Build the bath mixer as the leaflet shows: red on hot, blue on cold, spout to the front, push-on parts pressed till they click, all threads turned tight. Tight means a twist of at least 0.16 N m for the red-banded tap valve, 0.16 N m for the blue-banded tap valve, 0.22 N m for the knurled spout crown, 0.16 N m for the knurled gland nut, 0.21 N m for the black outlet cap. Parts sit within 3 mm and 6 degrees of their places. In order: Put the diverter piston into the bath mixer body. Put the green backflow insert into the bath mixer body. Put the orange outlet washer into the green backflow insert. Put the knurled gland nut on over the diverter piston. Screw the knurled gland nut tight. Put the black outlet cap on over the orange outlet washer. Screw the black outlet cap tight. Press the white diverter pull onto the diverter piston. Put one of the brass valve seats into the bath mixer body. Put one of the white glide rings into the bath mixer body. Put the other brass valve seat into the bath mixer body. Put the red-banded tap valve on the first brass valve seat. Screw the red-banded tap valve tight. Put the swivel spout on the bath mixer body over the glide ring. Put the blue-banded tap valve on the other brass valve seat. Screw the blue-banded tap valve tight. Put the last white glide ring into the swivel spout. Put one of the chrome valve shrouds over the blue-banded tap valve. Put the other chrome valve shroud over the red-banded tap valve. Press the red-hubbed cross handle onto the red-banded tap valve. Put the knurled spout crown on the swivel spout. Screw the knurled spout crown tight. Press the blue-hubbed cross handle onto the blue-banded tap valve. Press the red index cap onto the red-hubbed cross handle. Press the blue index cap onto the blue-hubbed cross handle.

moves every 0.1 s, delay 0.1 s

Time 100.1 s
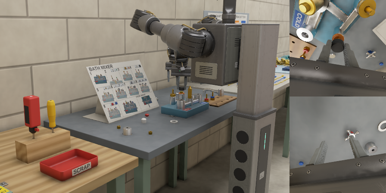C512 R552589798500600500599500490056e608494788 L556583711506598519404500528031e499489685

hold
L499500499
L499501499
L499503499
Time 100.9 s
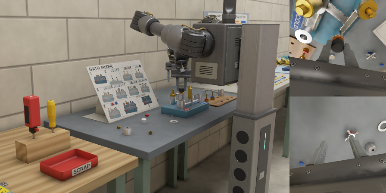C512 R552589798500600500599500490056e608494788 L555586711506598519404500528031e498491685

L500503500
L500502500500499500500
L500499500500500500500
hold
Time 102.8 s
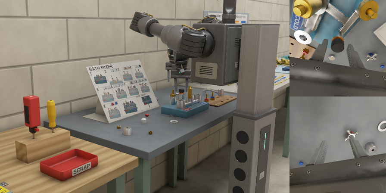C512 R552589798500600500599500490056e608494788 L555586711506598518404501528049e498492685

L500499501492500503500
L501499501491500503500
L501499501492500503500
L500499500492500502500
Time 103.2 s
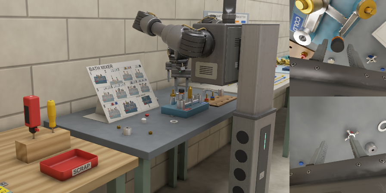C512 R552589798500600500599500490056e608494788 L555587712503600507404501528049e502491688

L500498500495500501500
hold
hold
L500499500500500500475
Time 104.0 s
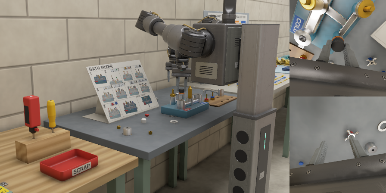C512 R552589798500600500599500490056e608494788 L556586712500600499404501528031e505491689

hold
L500499499500509500490
L500500499500529500500
L500501500500544500500
L500501500500550500500
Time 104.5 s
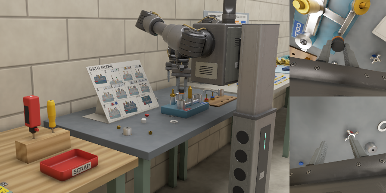C512 R552589798500600500599500490056e608494788 L556586712500600499416501554031e506490689

L500501500500550500500
L499501500500550500500
L499501500500551500500
L499501500500551500500
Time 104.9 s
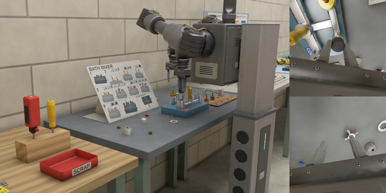C512 R552589798500600500599500490056e608494788 L556586712500600499475501597031e507487689

L499501500500551499500
L499501501500550499500
L499501501500550500500
L499501501500551500500
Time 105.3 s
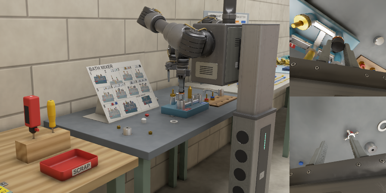C512 R552588798500600500599500490056e608494788 L556587711500600499548501588031e508485689

L499501501500550500500
L499501501500550500500
L499501502500551499500
L500501502500550499500
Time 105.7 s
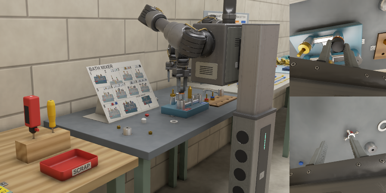C512 R552588798500600501599500490056e608494788 L556587711500600499592501540031e509484689

L500501502501550499500
L500501502501551499500
L500500502500551499500
L501501502500551499500
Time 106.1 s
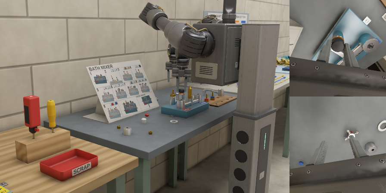C512 R552588797500600501599500490056e608494788 L555587711500600499594500467031e511481689

L501501502500550499500
L501501501500550499500
L501501501500550499500
L501501501499550499500
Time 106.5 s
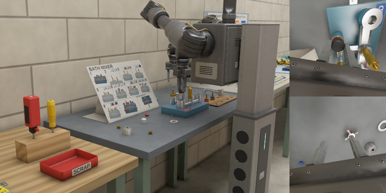C512 R552588797500600501599500490056e608494788 L555587711499600500545500411031e513479689

L501501501499551499500
L501501501499551499500
L501500500499550499500
L501501500499551499500
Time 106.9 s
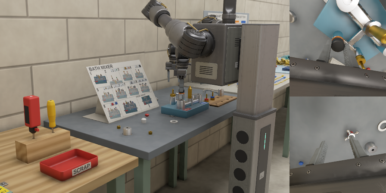C512 R552588798500600501599500490056e608494788 L555587712499600500473500404031e514477689

L501501500499550499500
L501501500499547500500
L501501500500529500500
L501501500500511500500
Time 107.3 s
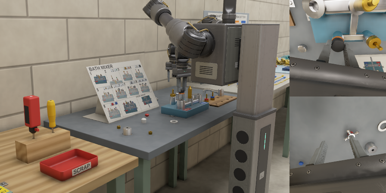C512 R552589798500600500599500490056e608494788 L555587712500600500415500447031e516475689

hold
hold
L500499500500500500511
hold
hold
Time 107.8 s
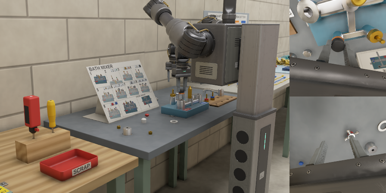C512 R552589798500600500599500490056e608494788 L555587712500600500410500456031e516474689

hold
L500499500500496500500
L500500500500478500500
L500500499500458500500
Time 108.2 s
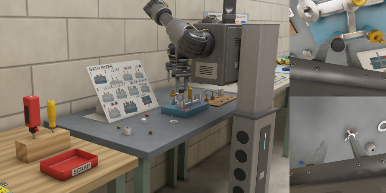C512 R552589798500600500599500490056e608494788 L555587712500600500411500454042e516474689

L500500499499449500500
L501499500500448500500
L500499500500447501500e496506501
L500499500500448501500
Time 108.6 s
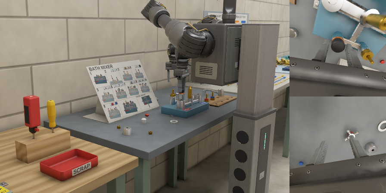C512 R552589798500600500599500490056e608494788 L556587712500600500471500404042e513479689

L500499500500448500500
L500499499500448500500
L500499499500448500500e496505500
L500499500500448500500
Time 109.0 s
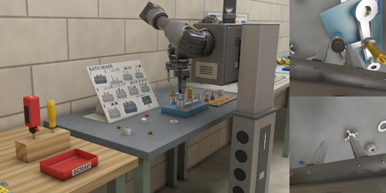C512 R552589798500600500599500490056e608494788 L556587712500600499538499407042e511481689

L500499500500448501500
L500499500500448501500
L500499500500448500500
L500499500500448500500e497507500
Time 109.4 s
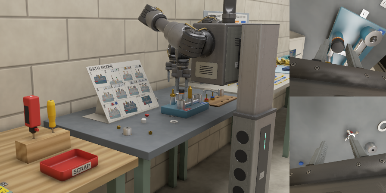C512 R552589798500600500599500490056e608494788 L555587712500600499592500461042e509484689

L500498500500448501500
L501498499500448501500
L501499499500447500500
L500499500500448500500e497506500
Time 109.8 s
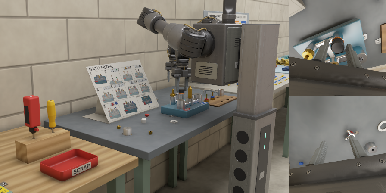C512 R552589798500600500599500490056e608494788 L556587712500600499593500538042e507488689

L499499500500448500500
L500499500500447501500
L500499500500448501500
L500499500500448500500
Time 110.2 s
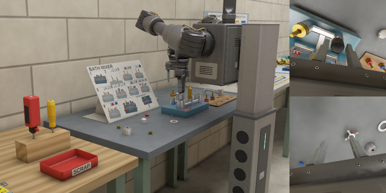C512 R552589798500600500599500490056e608494788 L556587712500600499539500592042e505491689

L500499500500447500500e498505500
L500499500500447500500e500500500
L500498500500448500500e504493500
L500498499500448501500
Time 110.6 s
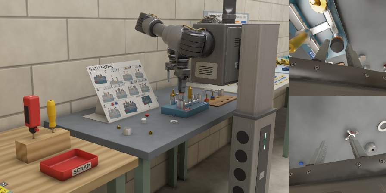C512 R552589798500600500599500490056e608494788 L556587712500600500462500592042e505493690

L500499499500448501500
L500500500500452500500e497505500
L500499500500469499500
hold
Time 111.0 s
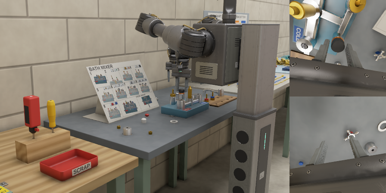C512 R552589798500600500599500490056e608494788 L555587712500600500407500536042e504493690

hold
L500499500500500500482
hold
hold
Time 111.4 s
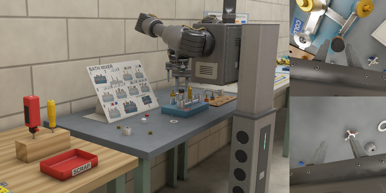C512 R552589798500600500599500490056e608494788 L556587712500600500405500531042e504493689

hold
L500499500500504500500
L500499500500522500492
L500499500500542500500
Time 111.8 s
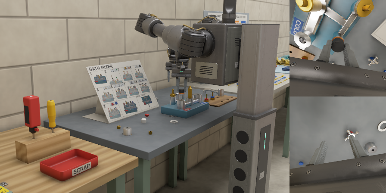C512 R552589798500600500599500490056e608494788 L556587712500600500406501534030e504493689

L500499500500551500500
L500499500500553500500e504490500
L500499500500553500500
L500499500500553500500
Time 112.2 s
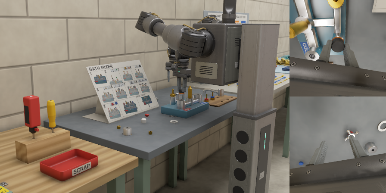C512 R552589798500600500599500490056e608494788 L556587712500600499449501586030e506491690

L500499500500553500500
L499499500500553500500e503491499
L499499500500553499500
L500499501500553500500
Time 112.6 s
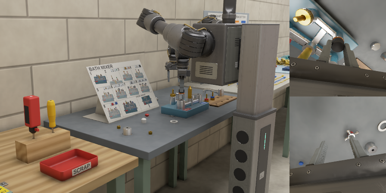C512 R552589798500600500599500490056e608494788 L556587711500600499526501596030e507488689

L500499501500553500500e505491500
L500499501500552499500
L500499501500553500500
L500499501500554499500e506491500
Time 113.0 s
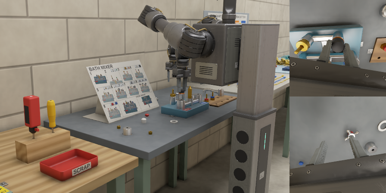C512 R552589798500600500599500490056e608494788 L556587711500600499587501550030e509484689

L500499501500553499500
L500499501501553499500
L500499501501553499500
L500499501500553499500
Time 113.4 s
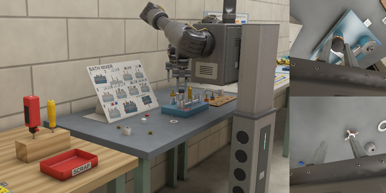C512 R552588798500600500599500490056e608494788 L555587711499600499596500472030e511481689

L500499501500553499500e506491499
L501499501500553499500
L501499501499553499500
L501499501499553499500
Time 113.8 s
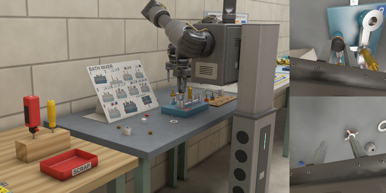C512 R552589798500600500599500490056e608494788 L555587711500600500547500412030e514477689

L501499501499553499500
L501499501500553500500
L501499500500553500500e499501500
L501499500500553500500
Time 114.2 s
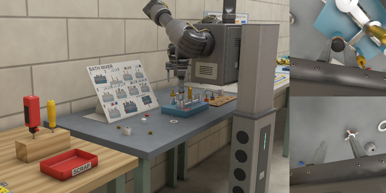C512 R552589798500600500599500490056e608494788 L555587712500600500471500404030e516475689

L501499500499553499500
L501499500499549499500
L501499500500531500500
L500499500500511500500
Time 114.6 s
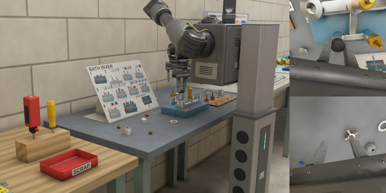C512 R552589798500600500599500490056e608494788 L555587712500600499410499457030e517474689

hold
hold
L500499500500500500511
hold
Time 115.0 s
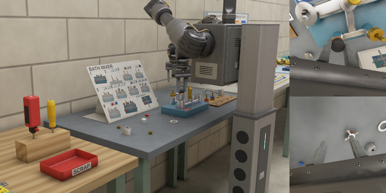C512 R552589798500600500599500490056e608494788 L555587712500600499408499462030e517474689

hold
hold
L500498500500496500500
L500498500500478500500
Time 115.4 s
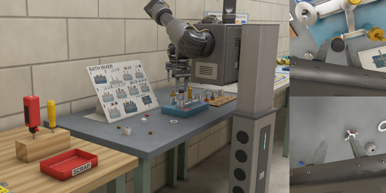C512 R552589798500600500599500490056e608494788 L555587712500600499408500462041e517474689

L500499500500459500500e496504500
L500500499500450500500
L500499499500448500500
L501499500500447501500
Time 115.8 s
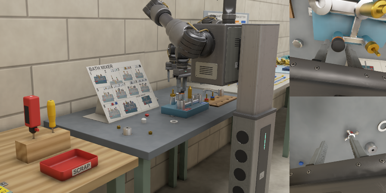C512 R552589798500600500599500490056e608494788 L555587712500600499438499421041e515476689

L500499500500447501500
L500499500500448500500e495506500
L500499500500448500500
L500499499500448501500
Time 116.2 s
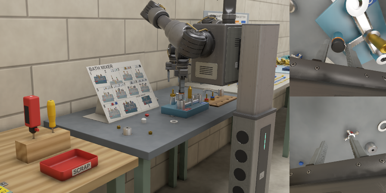C512 R552589798500600500599500490056e608494788 L556587712500600499513499401041e512479689

L500499499500448501500
L500499500500448500500
L500499500500448500500e496506500
L500499500500448501500
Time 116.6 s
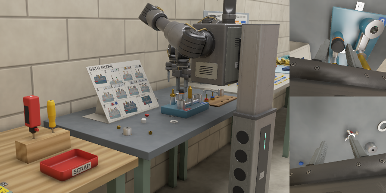C512 R552589798500600500599500490056e608494788 L556587712501600499585499447041e509483689

L500499500500448501500
L500499500500448500500
L500499500500447500500
L500499500500448501500e498505501
